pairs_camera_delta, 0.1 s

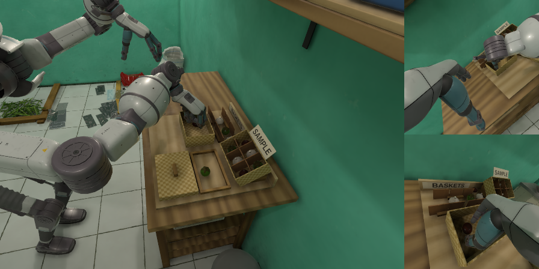R -33 -54 964, 0 65 76, 84 41 -34, 24, tips 21 27 154, 22 89 155, 9 54 92. L -263 -334 921, -6 74 67, -100 -1 -8, 119, tips 22 14 152, 30 -130 154, 6 -130 154. Base. Camera 649, 6 -74 -67

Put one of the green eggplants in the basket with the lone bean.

R: position x=-5 y=+5 z=-6 rotation rx=-1.0 ry=-1.2 rz=+1.3 grip=+1 thumb thumb_x=+0 thumb_y=+0 thumb_z=+0 index index_x=+0 index_y=+1 index_z=+0 middle middle_x=+0 middle_y=+0 middle_z=+0 | L: position x=+0 y=+0 z=+0
